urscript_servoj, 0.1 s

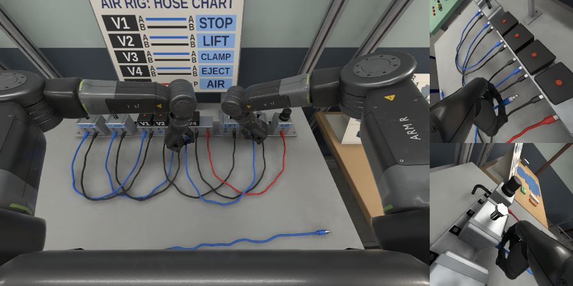R joints 94 16 -120 85 -93 94 -20, 463 -154 891, -4 6 -100, -5 -100 -6, 0, tips 16 39 106, 19 54 108, 7 45 63, -10 43 56, -22 42 51. L joints 90 29 -101 105 -94 92 -10, 408 99 935, 0 -41 -91, 7 -91 41, 0, tips 18 -38 106, 19 -54 108, 6 -45 63, -10 -43 56, -22 -41 51. Torso joints 344. Base. Head 0 54. Camera 72 0 1425, 58 0 -82, 0 -100 0
servoj([1.6474, 0.2795, -2.0951, 1.4804, -1.6149, 1.6425, -0.3443]) # right
rq_move(255) # right
set_thumb([0.016, 0.039, 0.106]) # right
set_index([0.019, 0.054, 0.108]) # right
set_middle([0.007, 0.045, 0.063]) # right
set_ring([-0.010, 0.043, 0.056]) # right
set_little([-0.022, 0.042, 0.051]) # right
servoj([1.5707, 0.5102, -1.7698, 1.8370, -1.6457, 1.6030, -0.1735]) # left
rq_move(255) # left
set_thumb([0.018, -0.038, 0.106]) # left
set_index([0.019, -0.054, 0.108]) # left
set_middle([0.006, -0.045, 0.063]) # left
set_ring([-0.010, -0.043, 0.056]) # left
set_little([-0.022, -0.041, 0.051]) # left
set_torso([0.344])
set_base([0.000, 0.000, 0.0000])
set_head([-0.0011, 0.9438])

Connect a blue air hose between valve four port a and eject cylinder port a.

servoj([1.6473, 0.2786, -2.0956, 1.4859, -1.6143, 1.6429, -0.3415]) # right
rq_move(254) # right
set_thumb([0.018, 0.035, 0.106]) # right
set_index([0.019, 0.059, 0.106]) # right
set_middle([0.007, 0.042, 0.070]) # right
set_ring([-0.010, 0.042, 0.061]) # right
set_little([-0.021, 0.040, 0.055]) # right
rq_move(254) # left
set_thumb([0.021, -0.060, 0.090]) # left
set_index([0.024, -0.033, 0.092]) # left
set_ring([-0.010, -0.042, 0.056]) # left
set_little([-0.021, -0.041, 0.051]) # left
set_base([0.000, 0.000, 0.0001])
set_head([-0.0033, 0.9428])
